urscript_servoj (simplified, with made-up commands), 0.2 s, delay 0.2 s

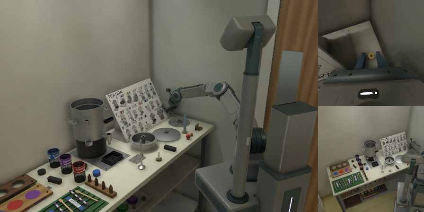R joints 16 71 47 56 -55 30 12, 875 87 18, 61 20 -77, 32 -95 0, 31. Torso joints 420. Base. Camera -904 802 842, 87 -33 -38, -36 -93 -1
servoj([0.2721, 1.2376, 0.8153, 0.9768, -0.9667, 0.5192, 0.2044])
rq_move(184)
set_torso([0.420])
set_base([0.000, 0.000, 0.0000])

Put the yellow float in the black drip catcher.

servoj([0.2731, 1.2382, 0.8158, 0.9765, -0.9662, 0.5194, 0.2027])
rq_move(222)
set_base([0.000, 0.000, -0.0005])
